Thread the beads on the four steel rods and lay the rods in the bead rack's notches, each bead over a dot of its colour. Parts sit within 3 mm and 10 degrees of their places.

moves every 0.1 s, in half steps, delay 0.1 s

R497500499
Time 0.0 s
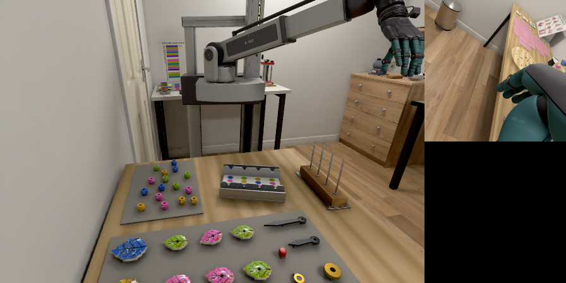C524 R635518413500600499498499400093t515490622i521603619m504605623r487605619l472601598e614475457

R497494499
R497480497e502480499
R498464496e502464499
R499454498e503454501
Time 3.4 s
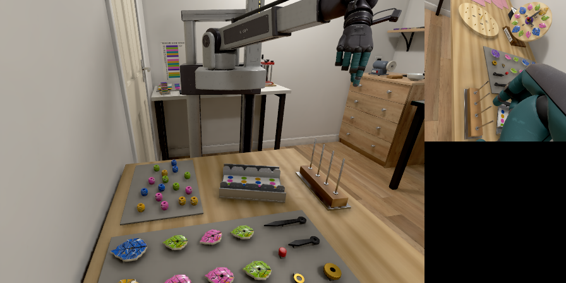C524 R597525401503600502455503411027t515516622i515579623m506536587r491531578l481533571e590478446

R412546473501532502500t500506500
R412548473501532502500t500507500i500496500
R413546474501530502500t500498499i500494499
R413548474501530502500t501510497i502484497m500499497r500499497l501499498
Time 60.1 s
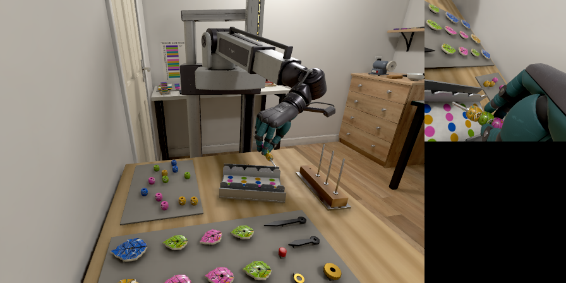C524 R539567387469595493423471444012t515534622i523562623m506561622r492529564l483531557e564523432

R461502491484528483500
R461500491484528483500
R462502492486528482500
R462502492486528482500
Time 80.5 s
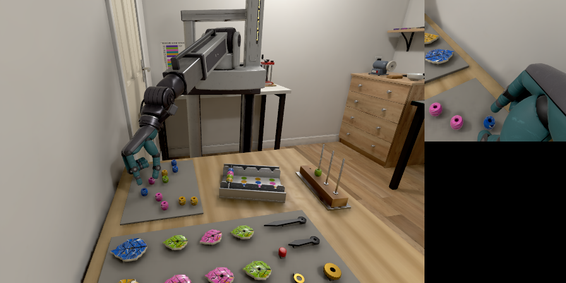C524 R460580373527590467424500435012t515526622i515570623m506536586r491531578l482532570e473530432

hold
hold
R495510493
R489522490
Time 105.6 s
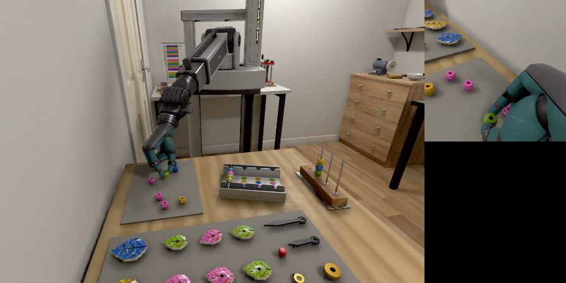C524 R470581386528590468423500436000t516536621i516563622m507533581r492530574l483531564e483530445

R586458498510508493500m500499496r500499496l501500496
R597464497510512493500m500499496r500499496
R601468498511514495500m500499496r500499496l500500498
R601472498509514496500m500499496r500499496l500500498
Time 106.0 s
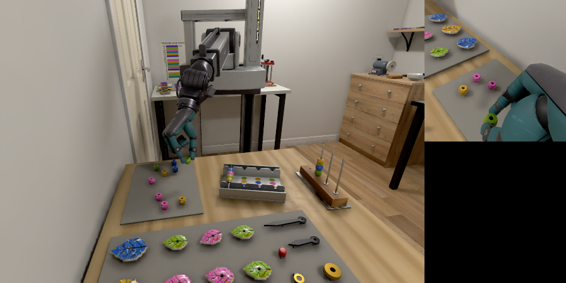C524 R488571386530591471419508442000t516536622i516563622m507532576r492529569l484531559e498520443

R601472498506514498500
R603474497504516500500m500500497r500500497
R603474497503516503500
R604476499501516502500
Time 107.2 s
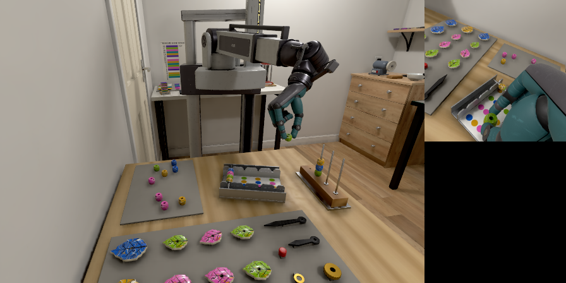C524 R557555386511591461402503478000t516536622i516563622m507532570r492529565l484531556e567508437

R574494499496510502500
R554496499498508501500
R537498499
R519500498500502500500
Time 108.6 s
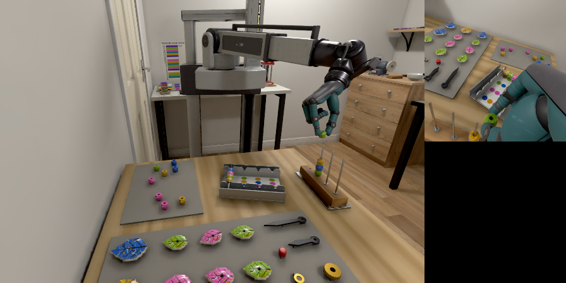C524 R576553385505590457401500488000t516536622i516563622m507532570r492529565l484531556e587508435

R497498499
hold
R497500497
R498504486
R500506474
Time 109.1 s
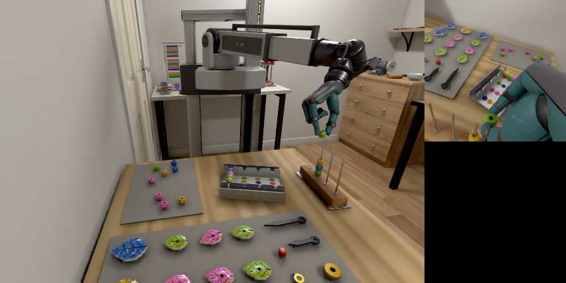C524 R576553385505590457401500488000t516536622i516563622m507532570r492529565l484531556e587508434

R501512478
R499518487
R498522494
R497526497
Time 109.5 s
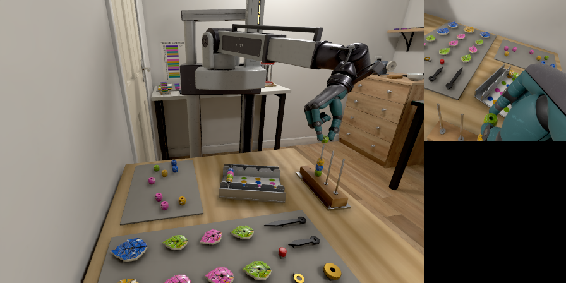C524 R577556381505590457401500488000t516536622i516563622m507532570r492529565l484531556e588511431

R497534499
R497540499
R499536498
R499526498
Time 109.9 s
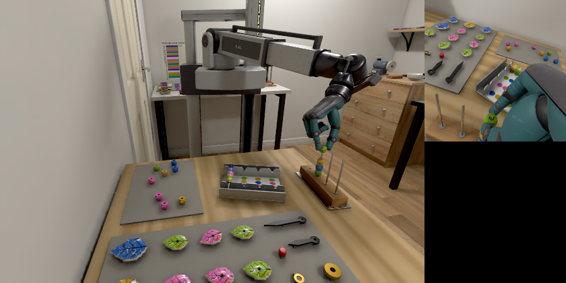C524 R577563381505590457401500488000t516536622i516563622m507532570r492529565l484531556e588517430

R498514501
hold
hold
hold
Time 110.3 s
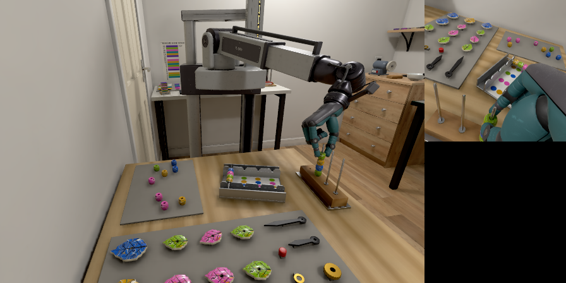C524 R577567381505590457401500488000t516536622i516563622m507532570r492529565l484531556e588520430

Rt500511496i501492498m500500501r500500498
Rt499499501i501504501m499502513r500500499
Rt499483503i502521501m498517537r499500503l500500502
Rt499464503i504533498m498547549r499499505l500500505
Rt501461500i505529498m500566537r499502509l500501510
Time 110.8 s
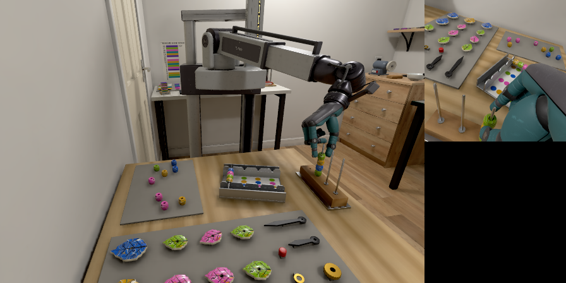C524 R577567381505590457401500488017t514527624i517576624m505541597r492529567l483531557e588520430

Rt501472498i505516498m501553516r500502506l499501508
Ri504510497r500501504
Rt500494498m501511499r500501503l500500502
Rr500501503l500501502
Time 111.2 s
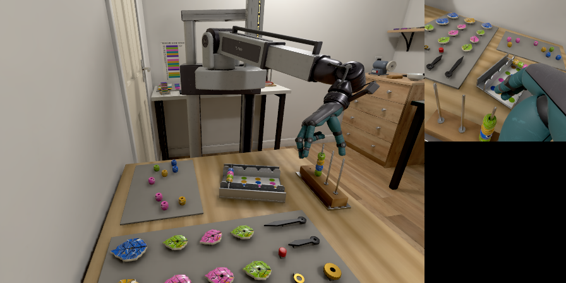C524 R577567381505590457401500488093t515492623i523601620m506602624r492530575l482531566e588520430

Rt500498499l500501502
R497494499t500501500i500498501m500498500l500501504
R497474499t500505500i500494502m500494500r500500501
R497458499501498502500t500509500i500491503m500491500
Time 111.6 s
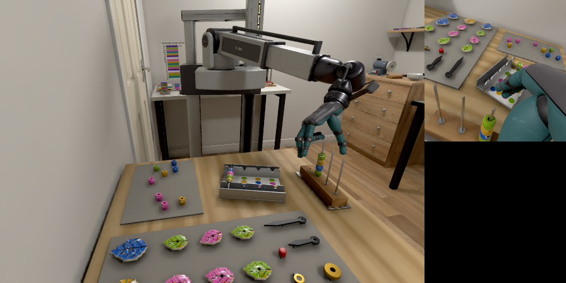C524 R577566381505590457401500488093t515491622i523602620m506604623r492531578l482532569e588520430

R497454497502494506500t500511500i500490503m500490500
R498460496503490507500t500511500i500490502m500490500
R499476498507488510500t500511500i500490501m500490500
R501488497508484514500t500510500i500490501m500489500
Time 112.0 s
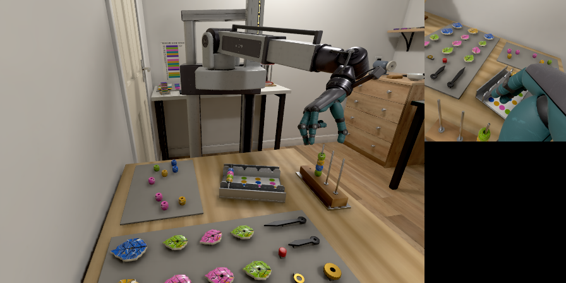C524 R576557381504591459402496483071t515504622i523589623m506591623r492531579l482532570e588512431

R500494496510478518500t500508500i500490500m500489500
R500496496511476521500t500506500i500490500m500489500
R501496497512476523500t500505500i500492500m500489500
R501496497512474523500t500506500m500494500
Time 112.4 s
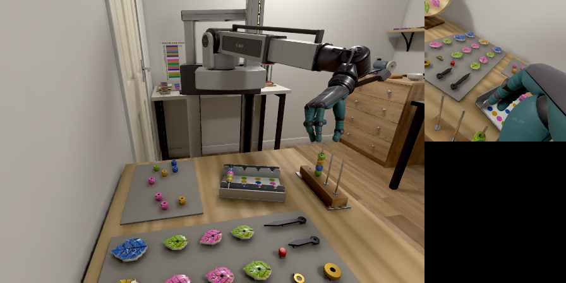C524 R577555381496594467407484466047t515514622i523576623m506577623r492531579l482532570e589512431

R501498497514474522500t500507500i500494500m500494500
R501500497515476524500t500508500
R501500497513476525500t500504500m500498500
R501500497513476525500t500502499i500496500m500496499r500500498l500500499
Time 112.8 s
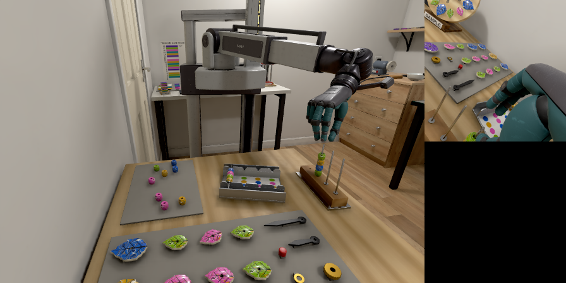C524 R577555381484595475420473447032t516523622i523570623m506570623r492531579l482532570e591513432

R501500497515478524500t499501500i501500500m500499500r500500499l500500501
R501500497515478524500t499503500
R503500497513478525500i500501500m500501500
R503500497514478527500t500502500
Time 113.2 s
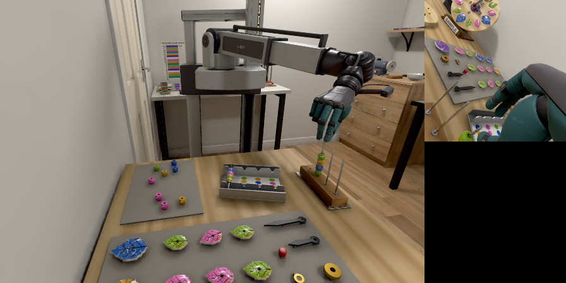C524 R577555381469593481436465431029t515525622i524569623m506568623r492531578l482532570e593515432

R502500499516478526500
R502502499516480526500
R502502499514480527500
R501502497516480526500
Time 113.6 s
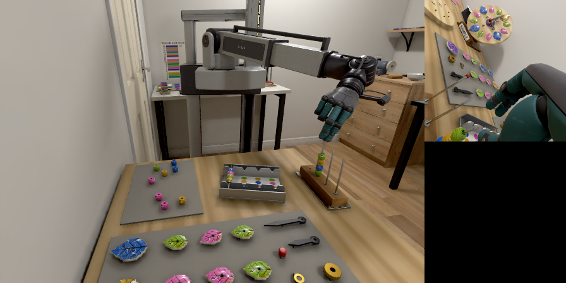C524 R577555381453587486456463418028t515526622i524569623m506569623r492531578l482532570e595517433

R501500497516480526500
R502502499514482529500
R502502499514482529500
R502502499516482528500
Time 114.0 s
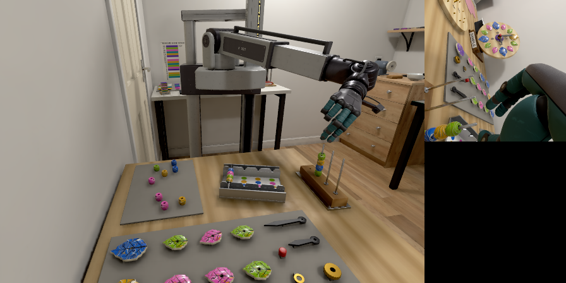C524 R578555381437577487476465409028t515526622i524569623m506569623r492531578l482532570e597520434

R502504499516482528500
R502504499516482528500
R502502499514484529500
R500502500514484529500
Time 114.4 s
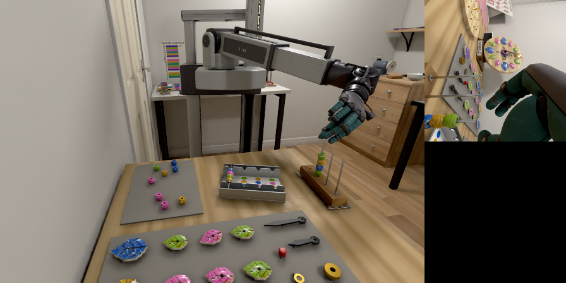C524 R578555381422561486498475403028t515526622i524569623m506569623r492531578l482532570e600524435

R499504498514484529500
R500504500515486530500
R502504499517486530500
R500502500516488526500
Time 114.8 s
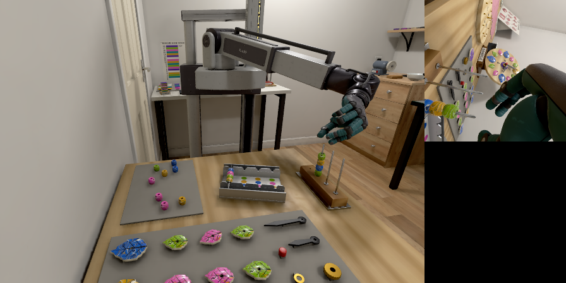C524 R578555381413546484511486402028t515526622i524569623m506569623r492531578l482532570e601527436

R500502500511490521500
R500502500508492518500
R497502499506494513500
R497502499505496507500
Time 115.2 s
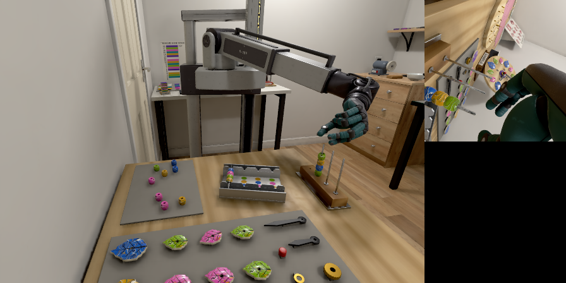C524 R578555381408533480520497402028t515526622i524569623m506569623r492531578l482532570e602531437

hold
R499500498501500502500
hold
hold
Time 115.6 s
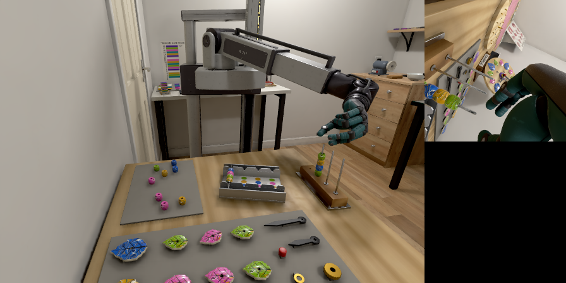C524 R578555381407531480521499402028t515526622i524569623m506569623r492531578l482532570e602531437

R497516499499500498500
R497536499
R497552499
R497560499
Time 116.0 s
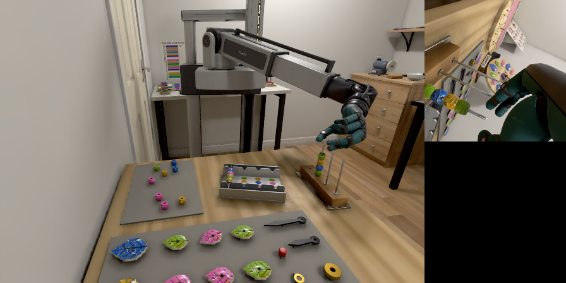C524 R578561381407531480521499402028t515526622i524569623m506569623r492531578l482532570e602534437

R499562498
R499558498
R497544499
R497528499
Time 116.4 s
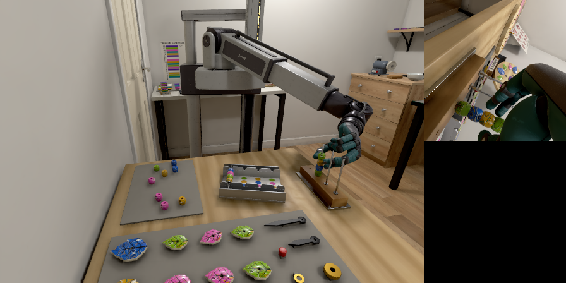C524 R578574381407531480521499402028t515526622i524569623m506569623r492531578l482532570e603546437

R497514499
hold
hold
hold
Rt500504500i500494500m500496500
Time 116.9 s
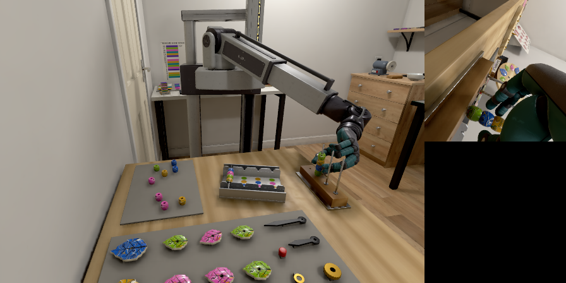C524 R578576381407531480521499402028t515526622i524569623m506569623r492531578l482532570e603549436

Rt500507500i500493499m500493500
Rt500510500i500493499m500493500
Rt500505500i500495499m500494500
Rt500500499i500501500
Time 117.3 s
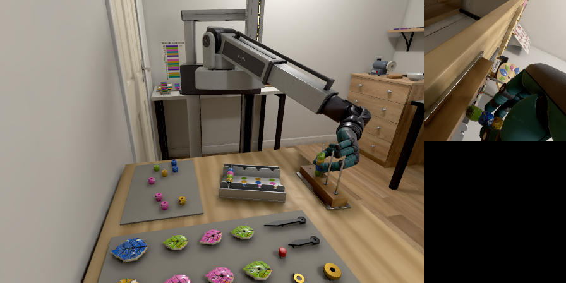C524 R578576381407531480521499402014t515533622i524562623m506562623r492531578l482532570e603549436

Rt501504498i500499500m500498499r500500499l500500499
Rt501510496i499497499m500497498r500499496l501500497
Rt501511496l502499496
Rt501510497i499495499m500495498r500499496l502499496
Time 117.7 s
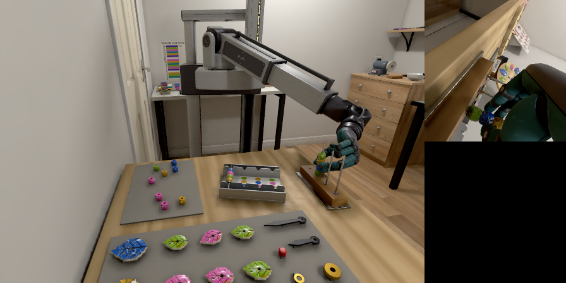C524 R578576381407531480521499402012t515534621i524562623m506561623r492531576l482532568e603549436

Rr500499496l502499496
R499496498t501508498r500499496l501499496
R499486498r500499496l501499496
R497480499r500499496l501500496
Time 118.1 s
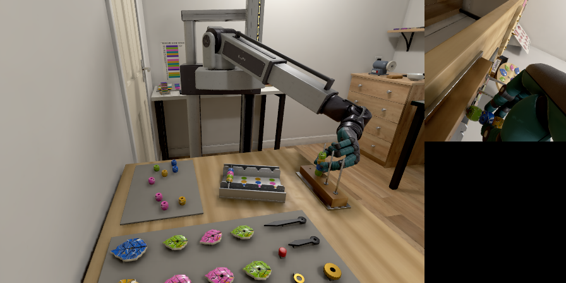C524 R578575381407531480521499402012t515535621i523562623m507560623r492530572l484530563e603549436

R497480499r500499496
R499486498r500499496l500500498
Rr500499496l500500498
hold
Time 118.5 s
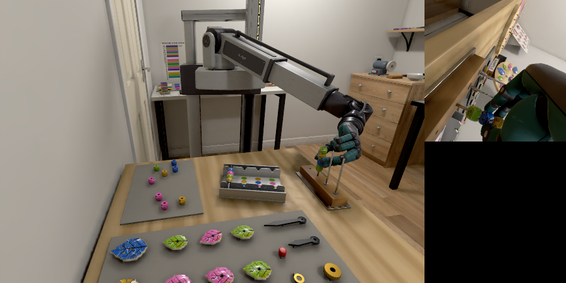C524 R578572381407531480521499402012t515535622i523562623m507560623r492528568l484530559e603546436

hold
R496478500499500498500r500500497l500501499
R494458501498502494500
R485460500494508485500
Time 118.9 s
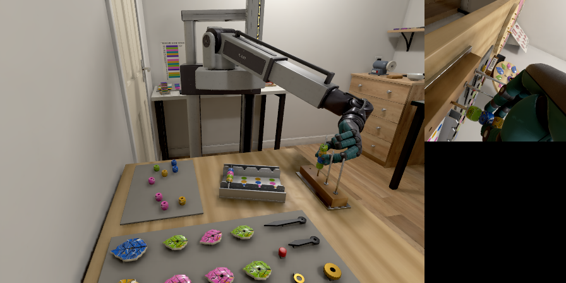C524 R578569381408532480521498402011t515535622i523562623m507560623r492528565l483531557e602544437

R476474500488512477500
R470486500486514471500
R467494499485516470500
R467498499485518470500
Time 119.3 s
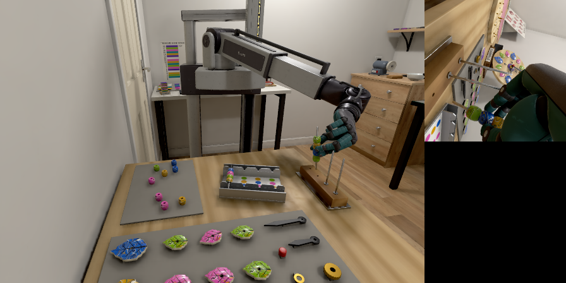C524 R573564381413547484510486401012t515534622i523562623m507560623r492528564l483531556e598536436

R470500500486518471500
R470502500484518472500
R467502499484518472500
R467502499484520472500
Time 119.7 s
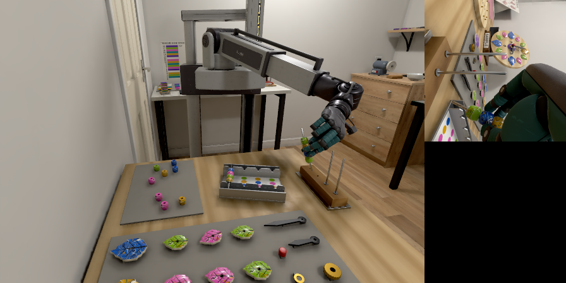C524 R567565382424564489493474404012t515534622i523562623m507560623r492528564l483531556e592532435

R469502498484520472500
R469502498484520474500
R467500499484520474500
R467500499484520474500
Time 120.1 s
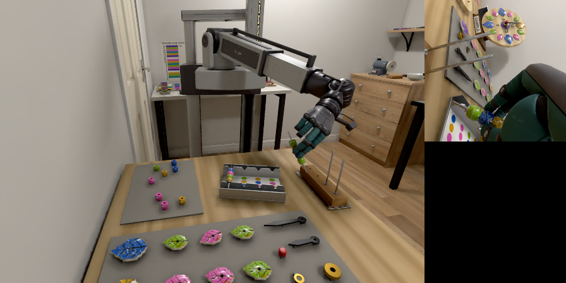C524 R560566382437577490472466410012t515534622i523562623m507560623r492528564l483531556e585530434

R469500498484522474500
R468502496485522476500
R466502497485522476500
R469502498483524477500
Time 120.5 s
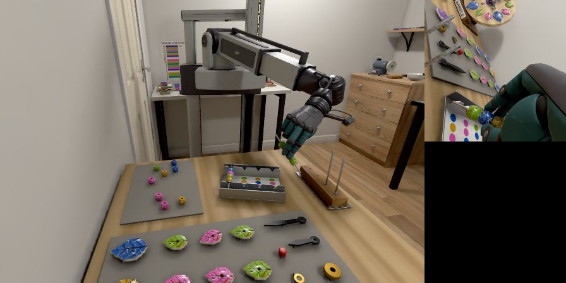C524 R554567381452587490451463421012t515534622i523562623m507560623r492528564l483531556e578528432

R468502496483524477500
R466500497483524477500
R467500499483524477500
R467500499484524478500
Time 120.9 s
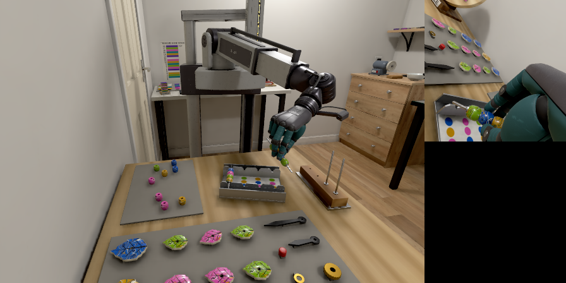C524 R548567381466593485431465436012t515534622i523562623m507560623r492528564l483531556e571526431

R469500498484526478500
R467502499484526478500
R467502499485526480500
R467500499485526480500
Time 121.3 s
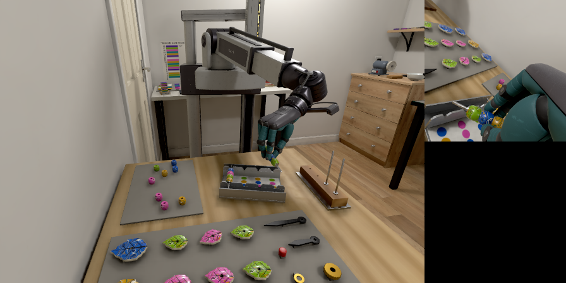C524 R541568381480595478414472458012t515534622i523562623m507560623r492528564l483531556e563524429

R467500499483526481500
R470502500483528481500
R469502498483528481500
R469504498483528481500
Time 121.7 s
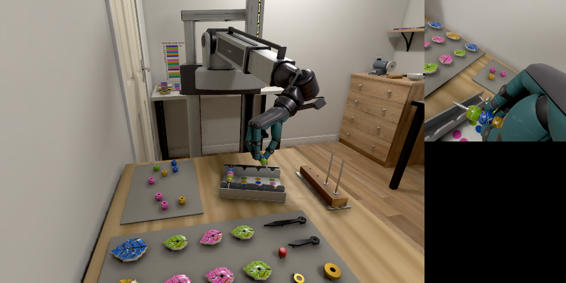C524 R535568380487595470405480477012t515534622i523562623m507560623r492528564l483531556e559523428

R468506501485528480500
R470510500486526482500
R472516501487524484500
R476522500488522488500
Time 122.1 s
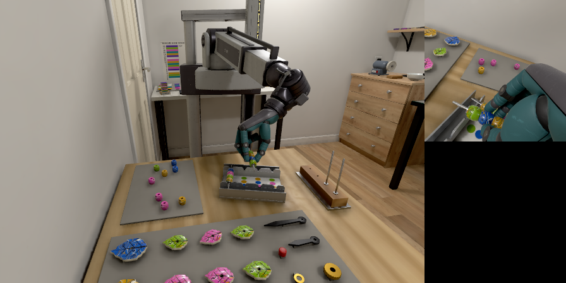C524 R529570380494592461400493499012t515534622i523562623m507560623r492528564l483531556e553523427

R480526500492518491500
R487528499495510493500
R493526499497506497500
R497516499
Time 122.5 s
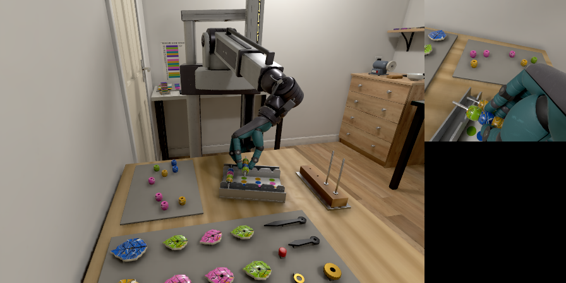C524 R525576380495590456401500510012t515534622i523562623m507560623r492528564l483531556e549527426

hold
hold
hold
R497510499504498498500
R497520499508498499500
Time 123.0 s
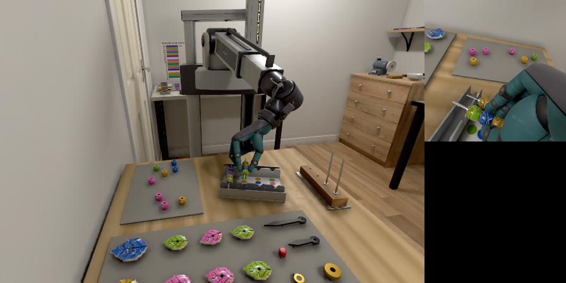C524 R525577380495589455401500511012t515534622i523562623m507560623r492528564l483531556e549529426

R497522499
R498520501504500498500
R498516501
R497514499
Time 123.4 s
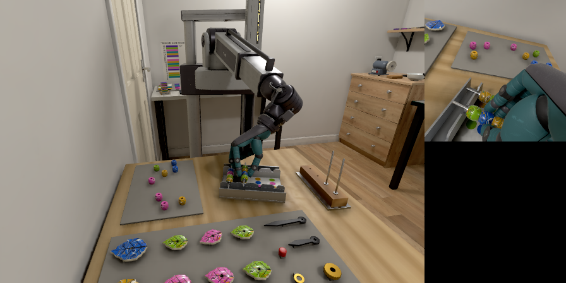C524 R525582380496591459401500510012t515534622i523562623m507560623r492528564l483531556e549532425

hold
R499502498
hold
hold
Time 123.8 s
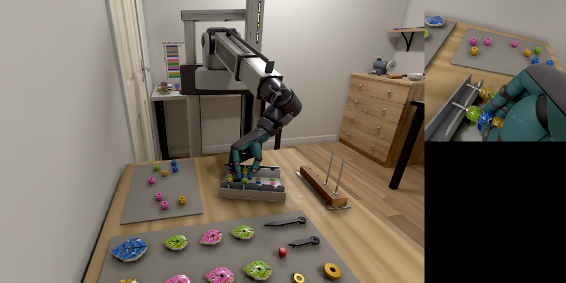C524 R525583380496591459401500510012t515534622i523562623m507560623r492528564l483531556e549533424

Rt500507498m499496499r500501499
Rt500503499i500498499m500498499
Rt501500500i500501500m501500500r500499500
Rt500499500m500501500r500499500
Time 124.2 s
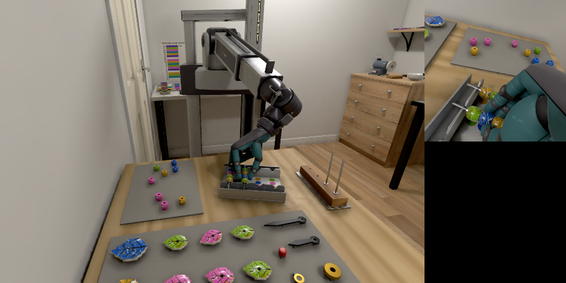C524 R525583380496591459401500510012t515534622i524562623m506560623r492528564l483531556e549533424

Ri500501500m500501500
Rt500499500i500501500m500501500
Rt500498500i500502500m500502500
Rt500496500i500504500m500504500
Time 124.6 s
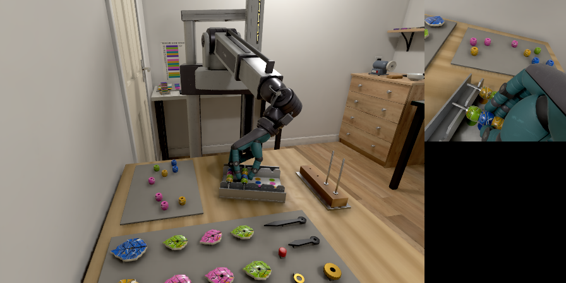C524 R525583380496591459401500510015t515533622i524564623m507562623r493528565l483531556e549533424

Ri500503500
Rt500497500i500501500m500503500r500500503l500500506
Rm500502500r499502507l500500505
R499488498
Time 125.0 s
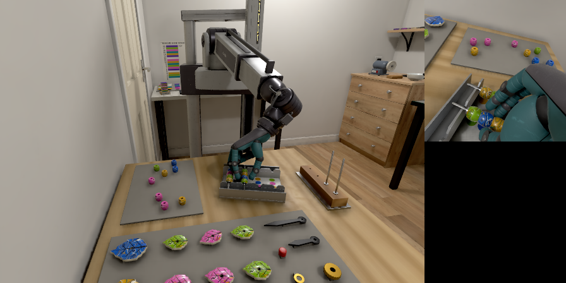C524 R525583380496591459401500510022t515529622i524567623m507566623r493528566l483531557e549533424

R500468500r499501504l500499505
R510452498r500501503l500499506
R523448497r500501503l500500505
R528454494r500501503l499502505
